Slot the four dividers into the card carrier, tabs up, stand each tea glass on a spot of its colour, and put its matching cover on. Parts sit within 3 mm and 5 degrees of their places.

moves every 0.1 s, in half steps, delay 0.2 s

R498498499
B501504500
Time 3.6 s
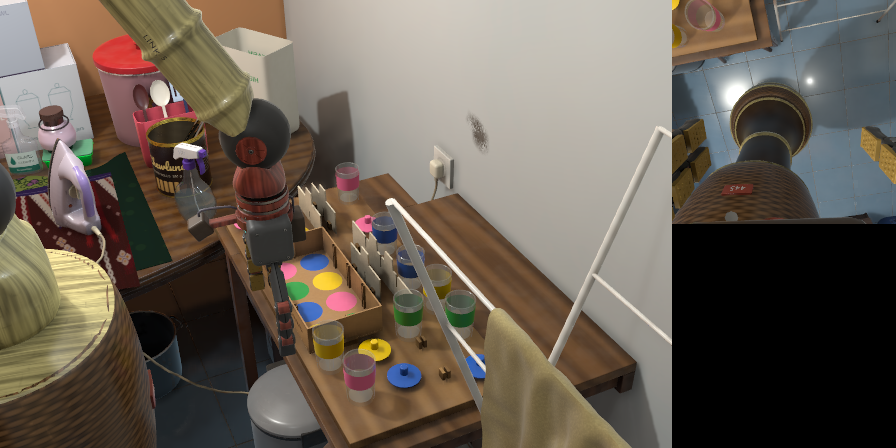C534 R473683463501600500525500403132e408532464

B503515500
B506530500
B509544500
B512554500
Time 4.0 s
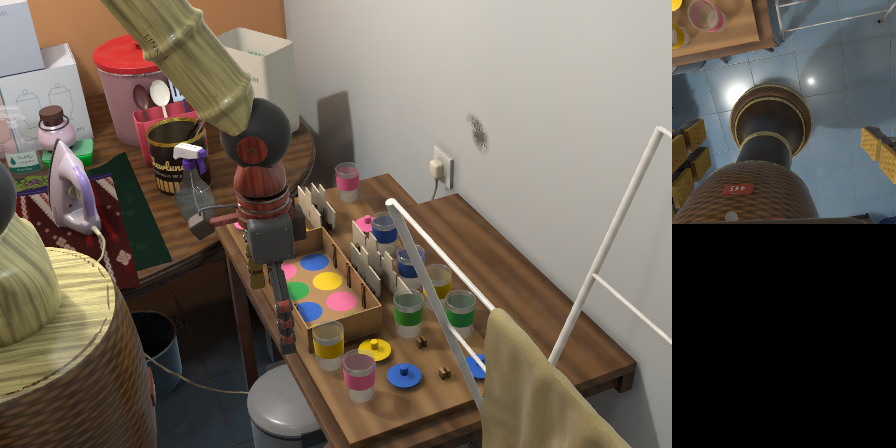C534 R473683467500600501525501403132e408532470

B513560500
B513561500
B512557500
B510548500
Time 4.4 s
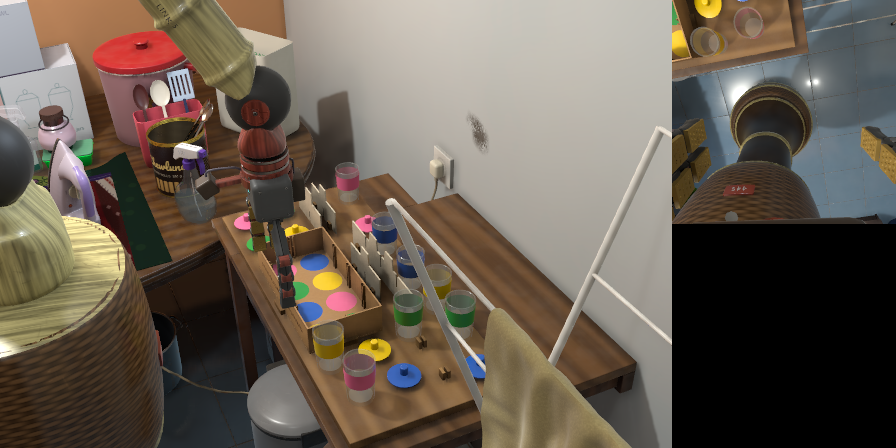C534 R472683496500600500525500403132e407532494

B507536500
B504521500
hold
hold
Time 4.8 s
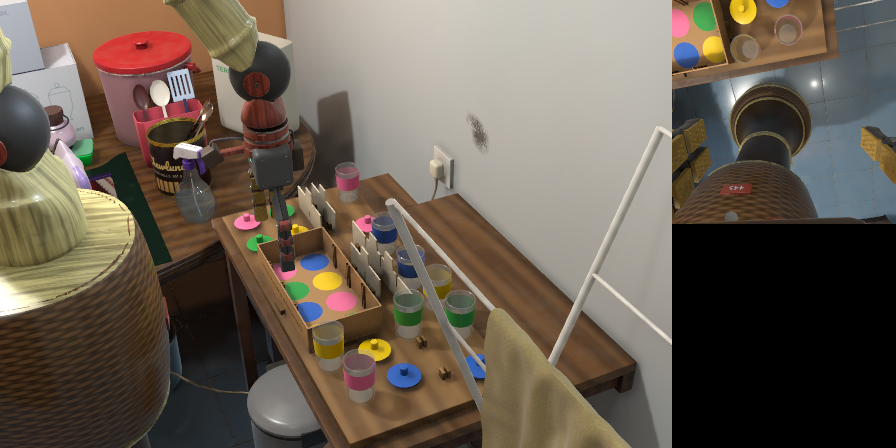C534 R471683509500600499525499403132e406532509

hold
hold
hold
R497496505
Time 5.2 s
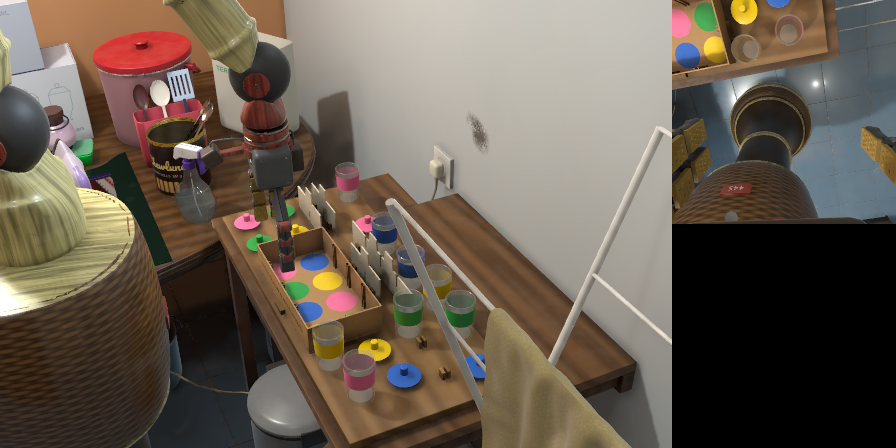C534 R471683507500600500524500403132e406532509

hold
hold
hold
R504490509500496500460
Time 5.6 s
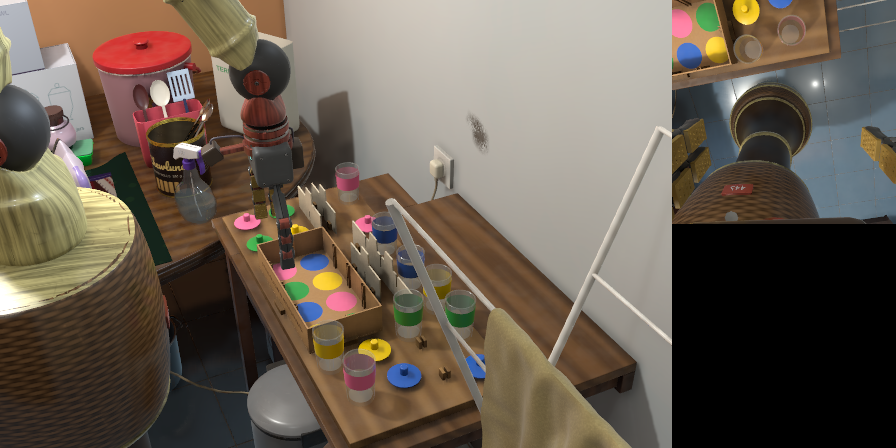C534 R471683508500600500525500403132e406532509

R508486526500492500460
R519496552500482500460
R528514576500472500500
R538530595500460500500
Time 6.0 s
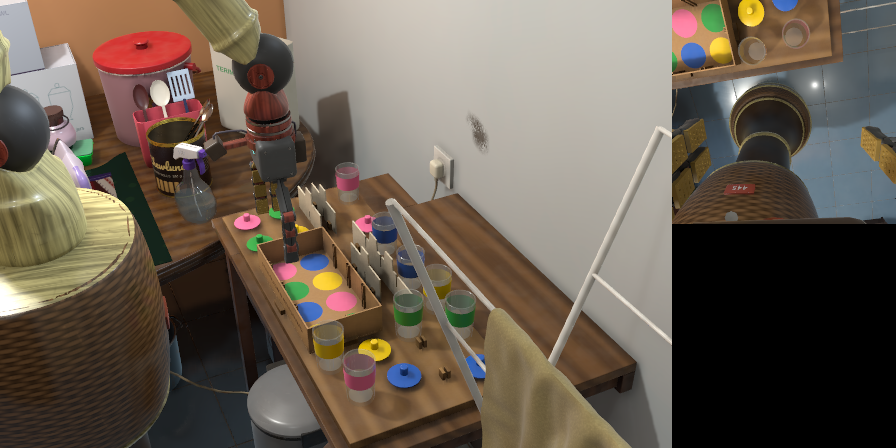C534 R473682513500600500530499405132e407532511

R542542607503450499460
R543550610503440499460
R543554610503434499460
R541554609503432499460
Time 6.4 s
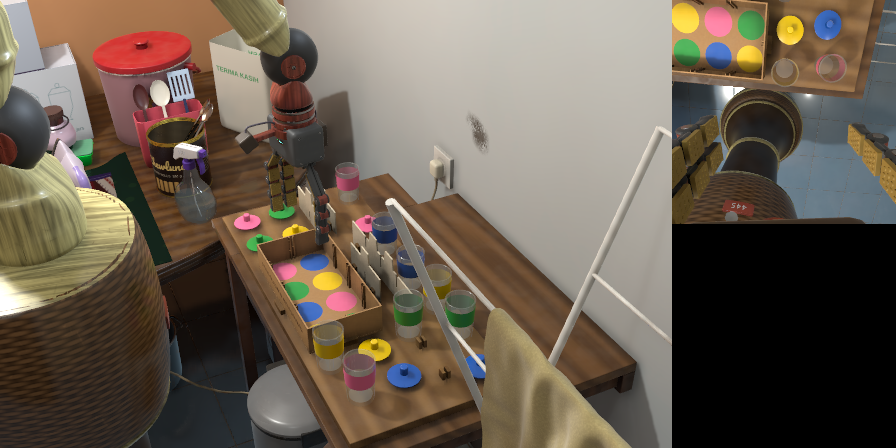C534 R483692537500600498565499424101e420538520

R541558609505430499460
R540560608505430499460
R541562606504430500460
R542562604503430499460
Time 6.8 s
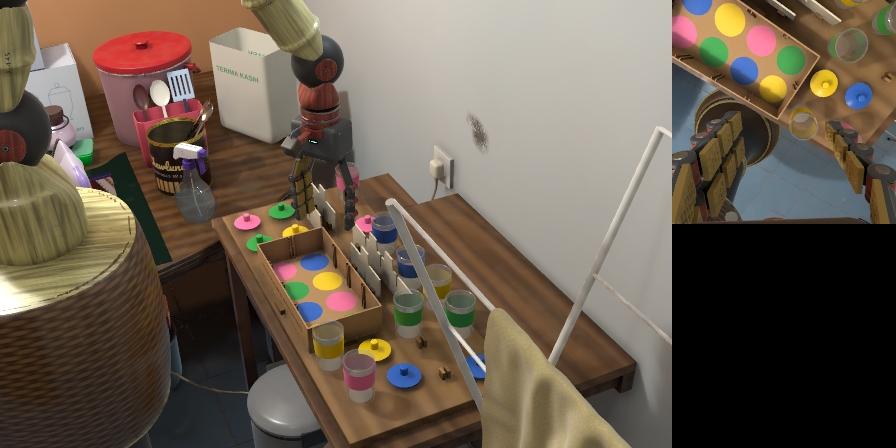C534 R490702556500600499590500457069e433548534

R542564604503432499462
R540566603504438498500
R541566602504442498500
R539566596504450498500
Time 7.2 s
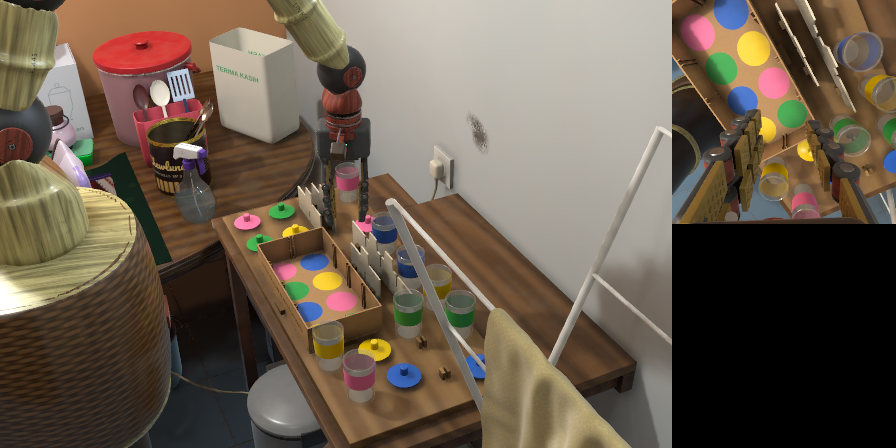C534 R499716578499600499600501502033e444562548

R538564591503456499500
R531560575503468499500
R525550558504478498500
R514538536504486498500
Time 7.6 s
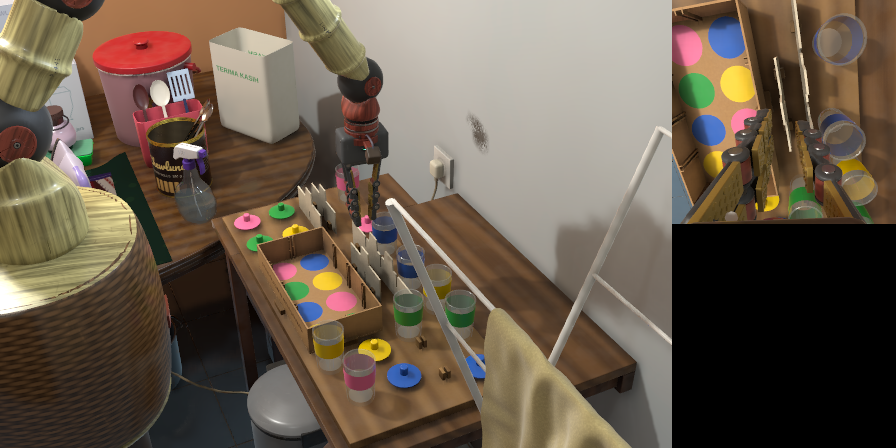C534 R506729597499600499595501532022e452578561

R506526517
R501512505
hold
hold
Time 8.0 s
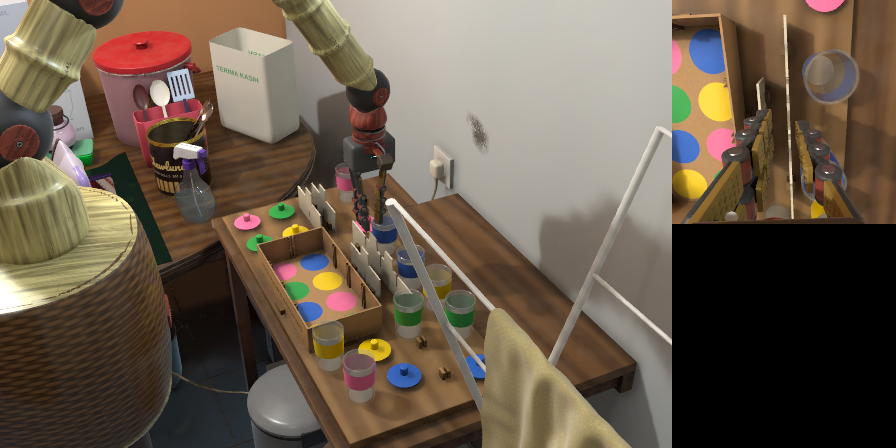C534 R508736603500600500592500538022e454585564

hold
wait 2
R499494495
hold
hold
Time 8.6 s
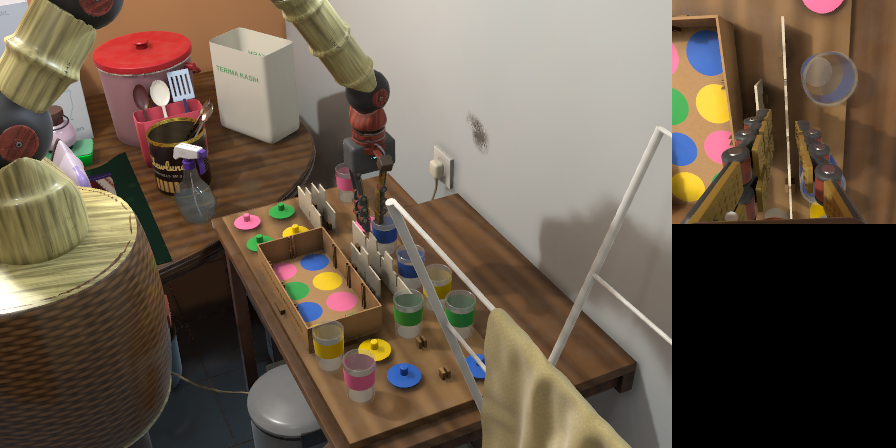C534 R508736603500600500593500538022e454585564

hold
hold
R500510500
R503526502
R503542499500498500500
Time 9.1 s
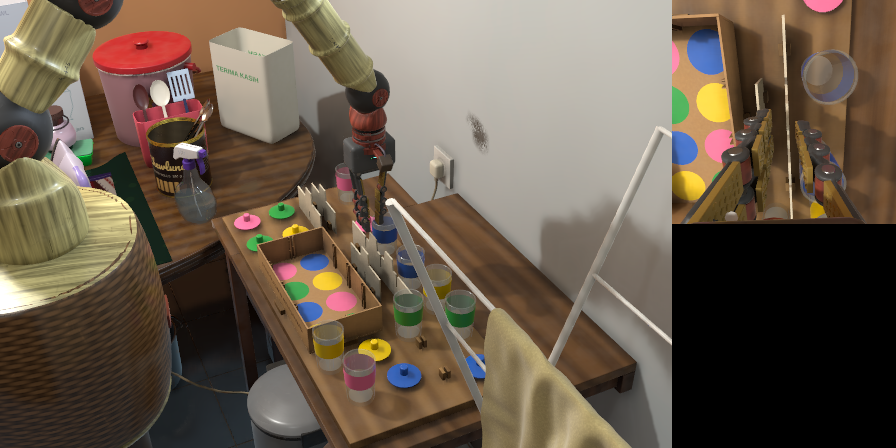C534 R509736602500600500593500538022e454585564

R503546499
R499540497
R499526497
R499508497
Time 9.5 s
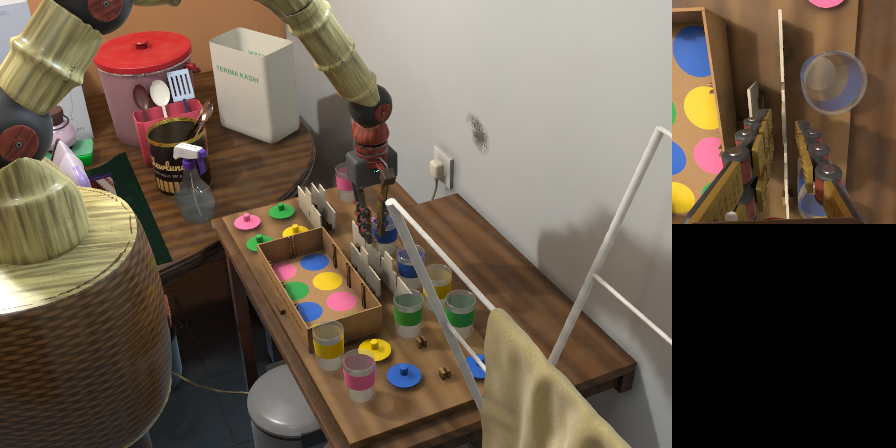C534 R509746603500600500592501539022e457593566

hold
R497496498
R498498499500500500478
hold
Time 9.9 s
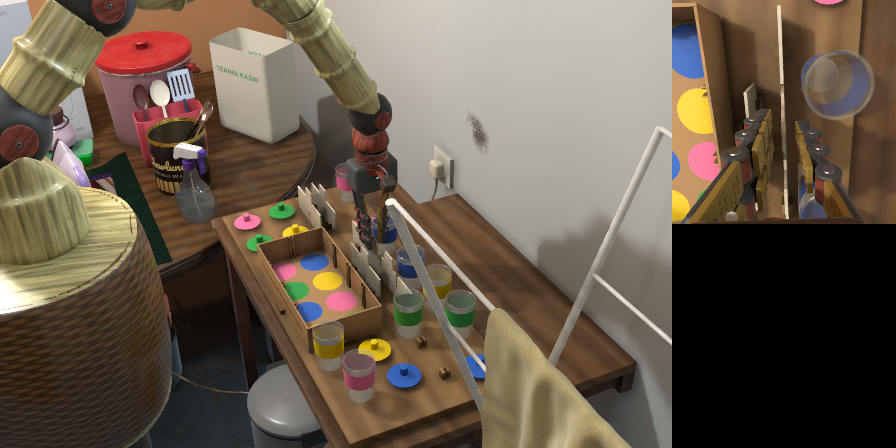C534 R509747603500600500592500539022e457594566

hold
hold
hold
hold
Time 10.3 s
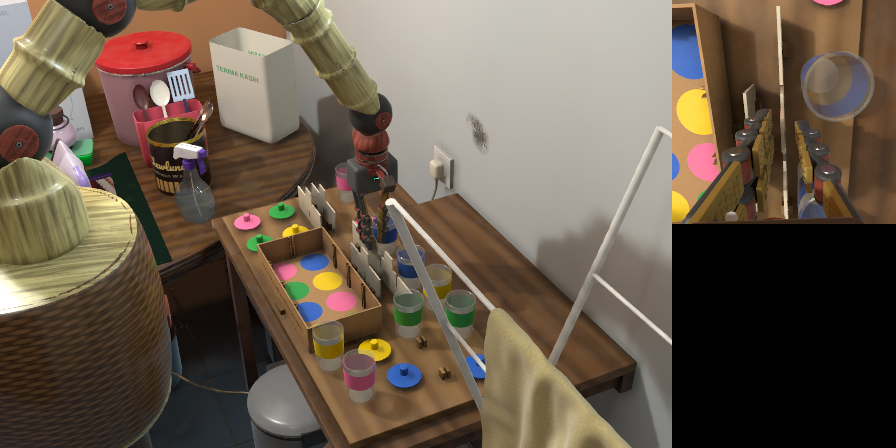C534 R510748603500600500592500539016e457594567

hold
hold
hold
hold
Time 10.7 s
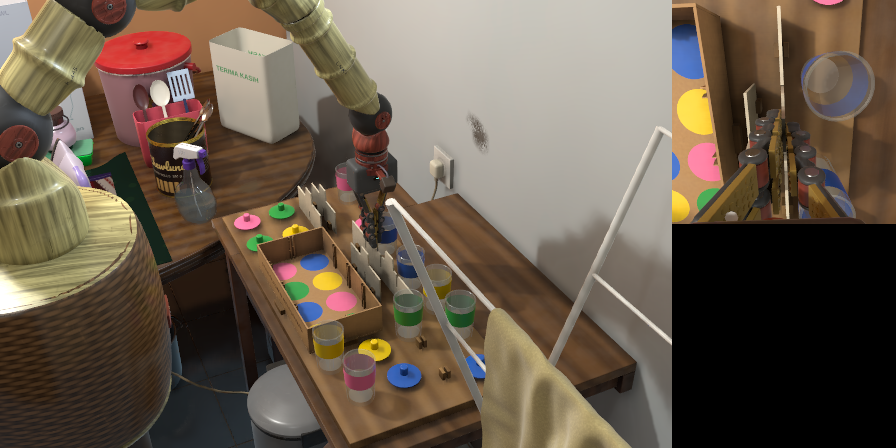C534 R509748603500600500592500539002e457594567

hold
hold
R498478496
R498456496
R499426497
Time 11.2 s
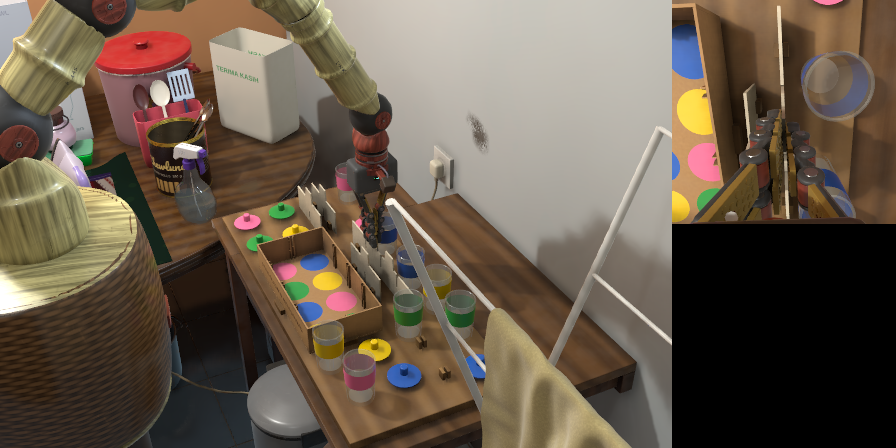C534 R509746603500600500592500539002e457593566

R497406498
R487392495
R470394488
R440420475
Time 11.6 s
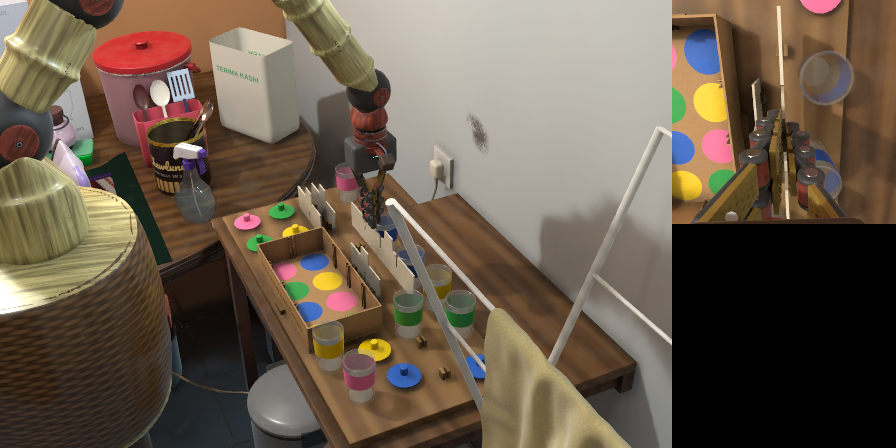C534 R508727602501600500592499539002e452580563

R411454463
R391496454
R391520454
R404538459499502502500
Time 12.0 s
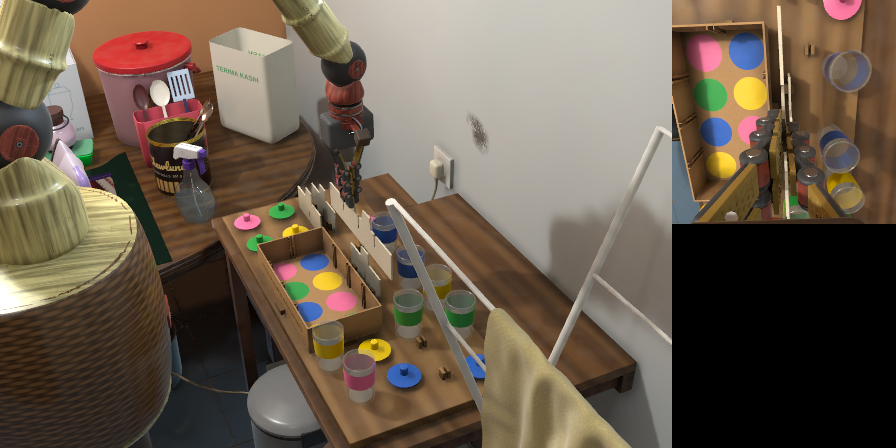C534 R490721595501600500592499539002e442566558

R426540469
R450534478
R473524487
R489512491
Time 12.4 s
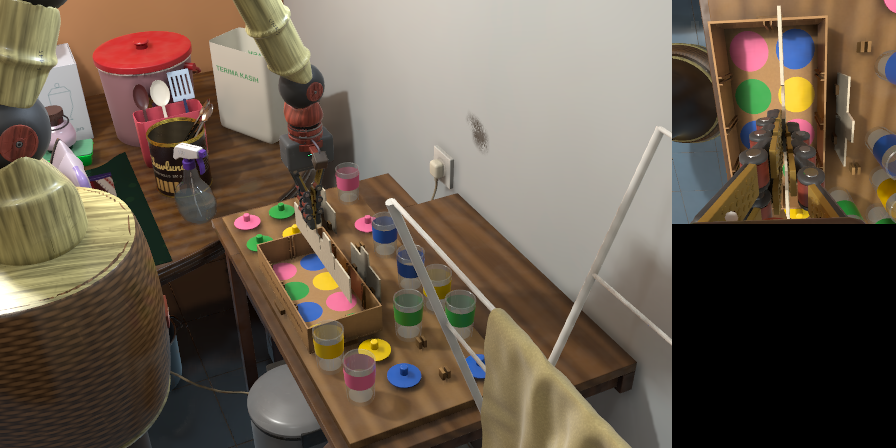C534 R477729590500600500593500538002e438567559

hold
R498496496
hold
hold
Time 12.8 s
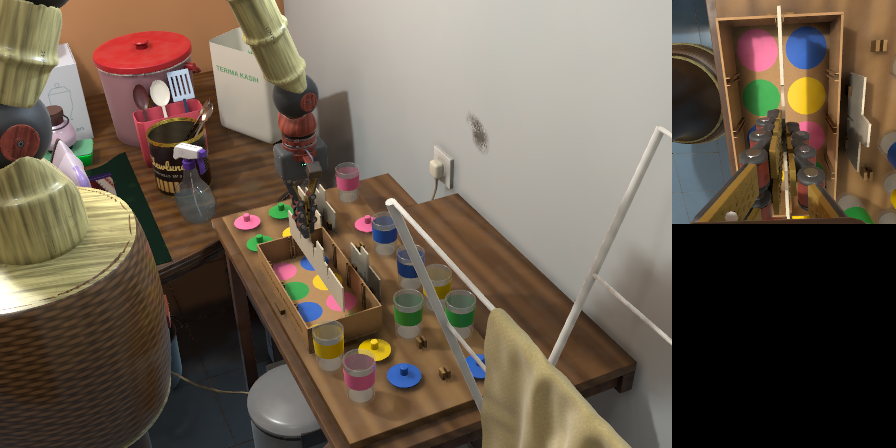C534 R476730589500600500593500538002e438567559

R498498499
R499500497
R499504497
R498508496
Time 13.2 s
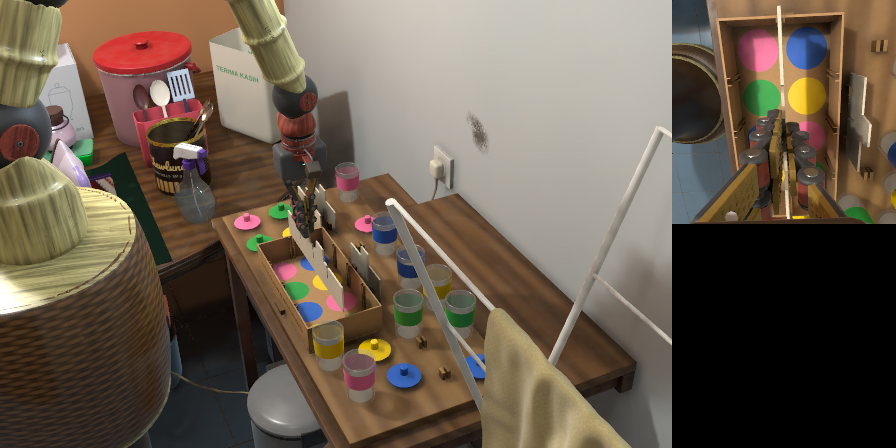C534 R476731589500600500593500538002e439568560

R498510496
R498510496
R498508496
R497508498
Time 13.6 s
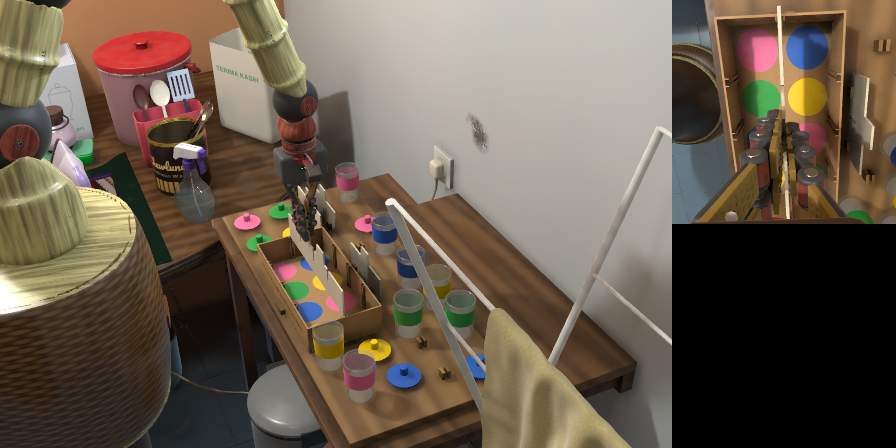C534 R476733589500600500593500538002e440569560

R498508499
R499510497
R499510497
R499508497
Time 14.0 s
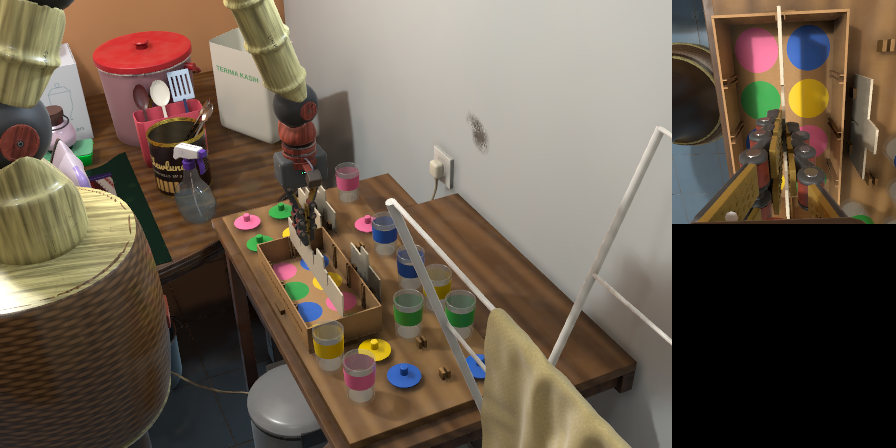C534 R476735589500600500593500538002e440571561

R498508499
R498508499
R499510497
R499508497
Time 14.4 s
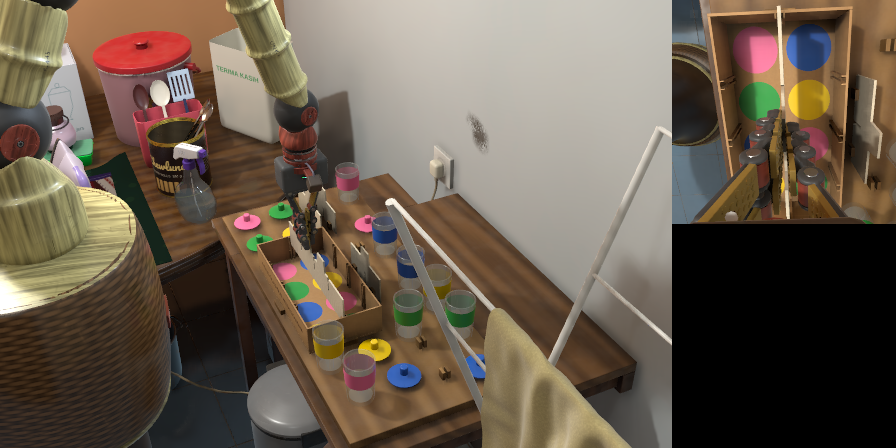C534 R476738589500600500593500538002e441573562

R498508496
R498508496
R498510496
R499510497
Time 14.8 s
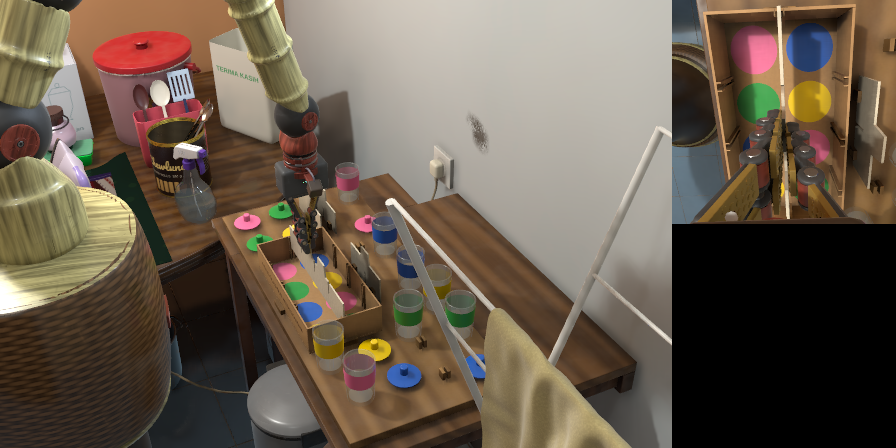C534 R476740589500600500593500538002e442575563

R498510499
R498508499
R498508499
R499508497
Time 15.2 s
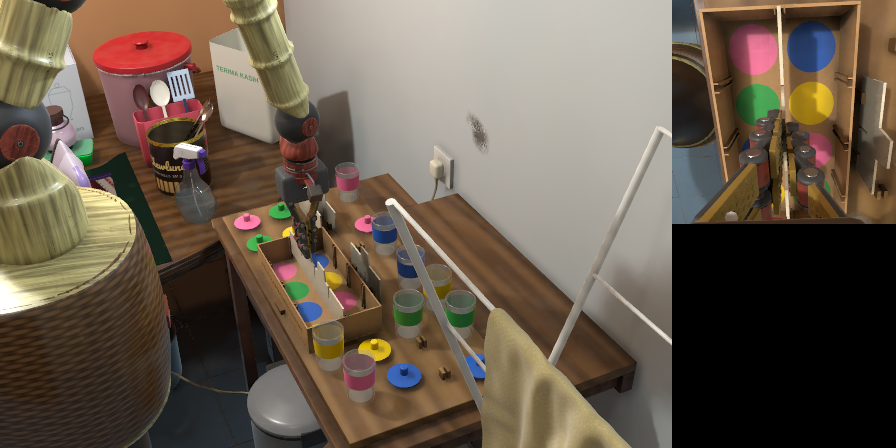C534 R476743589500600500593500538002e443577563

R499510497
R498510496
R498508496
R498508496
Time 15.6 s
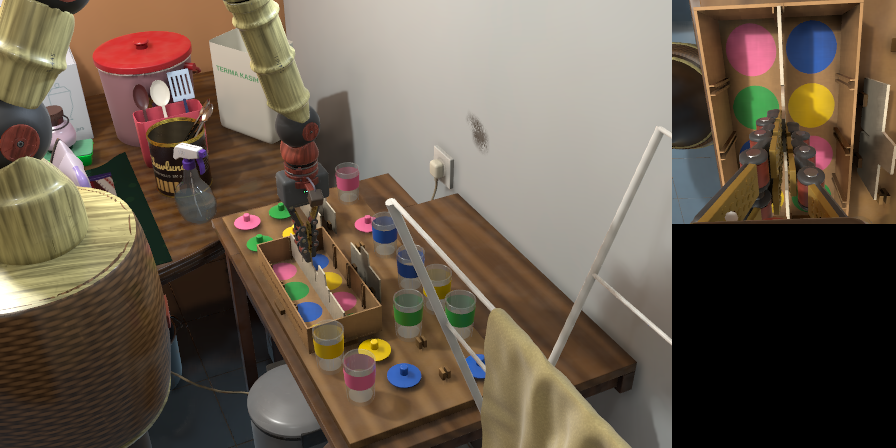C534 R476746589500600500593500538002e444580564

R499506497
hold
R498496499
hold
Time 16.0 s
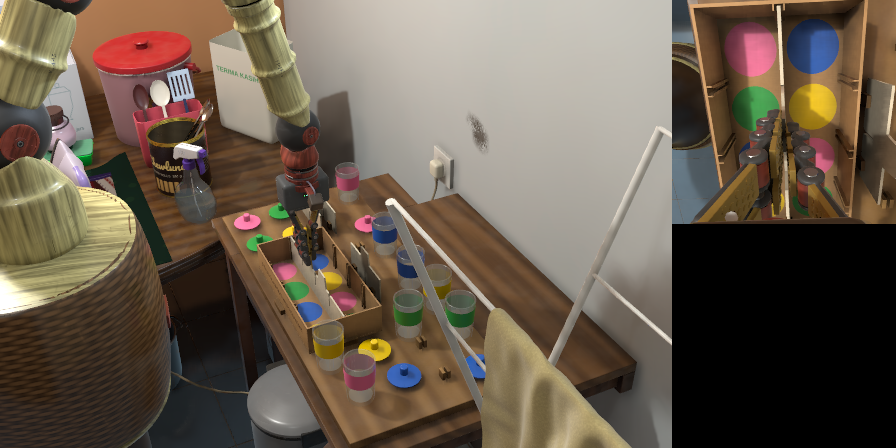C534 R476747589500600500593500538002e445581564

hold
hold
hold
hold
R499496497500500500510
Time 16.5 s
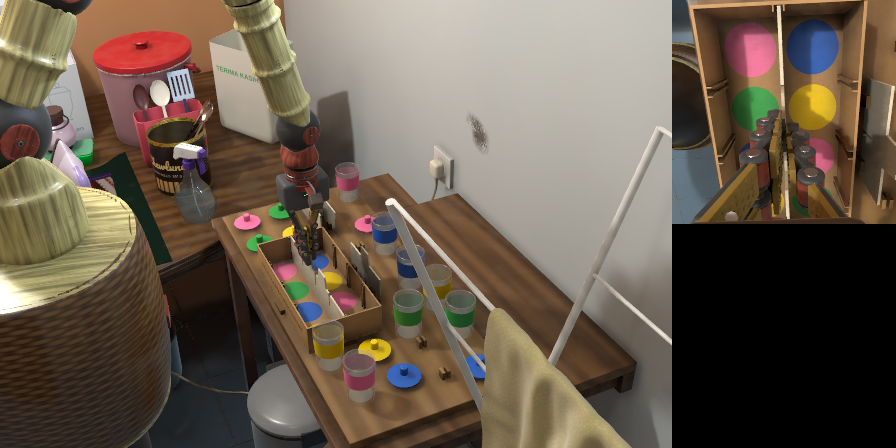C534 R476747589500600500593500538002e445581564

R499496497500500500503
hold
hold
hold
hold
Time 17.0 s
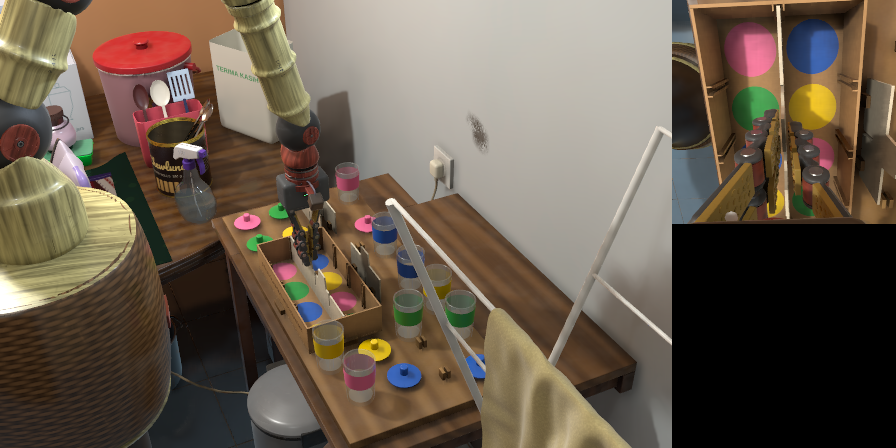C534 R476747589500600500593500538016e445581564

hold
hold
R498482499
R497462501500500500514
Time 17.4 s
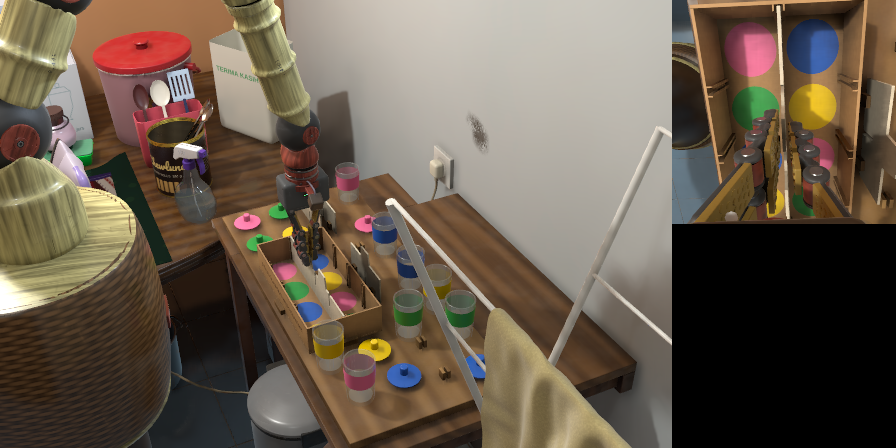C534 R476747589500600500593500538008e445580564

R499440511
R497432526
R498436564
R498448596
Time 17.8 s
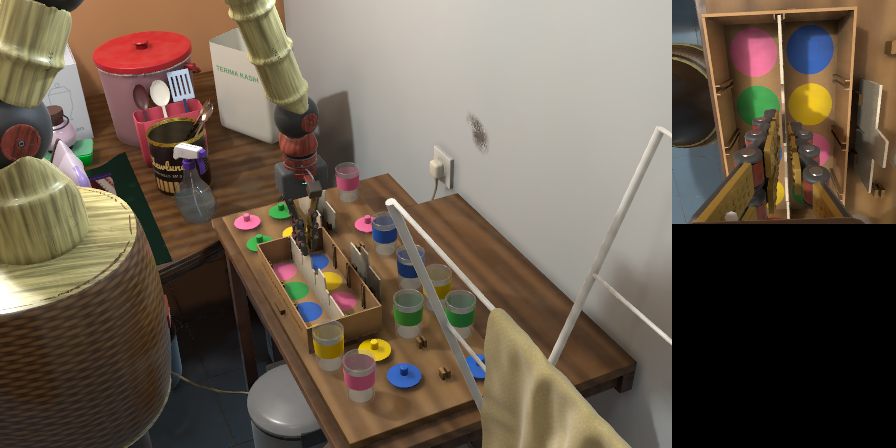C534 R476737592500600500593500538008e441573563

R497464618
R499474626
R496488627
R497494625503500499500
